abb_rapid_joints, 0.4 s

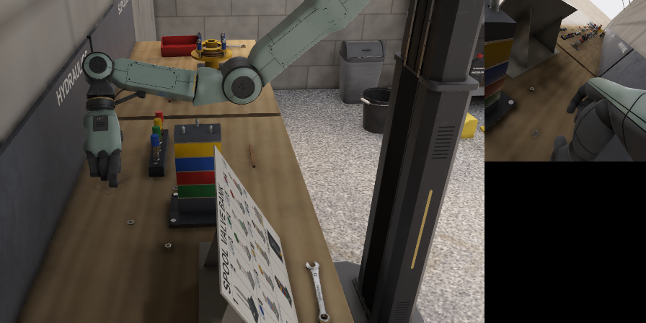R joints -4 43 61 38 -101 -82, 695 160 130, 0 0 -100, -7 100 0, 30, tips 21 21 133, 22 89 132, 8 52 90, -13 49 79. Torso joints 673. Base. Camera 475 1136 733, -7 -86 -50, -100 8 1
MoveAbsJ [-3.5,43.0,60.6,37.7,-101.3,-81.9], vmax, fine, tool0;
g_MoveTo 30.4;
Set_thumb [21.3,21.0,133.1];
Set_index [21.7,88.8,131.7];
Set_middle [8.0,52.3,90.0];
Set_ring [-13.5,48.6,79.5];
Set_torso [673.4];
Set_base [0.0,0.0,0.0];

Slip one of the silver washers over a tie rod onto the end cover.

MoveAbsJ [-4.1,38.3,56.3,37.1,-94.2,-88.2], vmax, fine, tool0;
g_MoveTo 19.0;
Set_thumb [22.3,29.5,128.4];
Set_index [23.1,80.9,129.1];
Set_middle [8.0,52.3,89.0];
Set_ring [-13.5,48.5,79.0];
Set_base [-0.1,0.0,0.0];
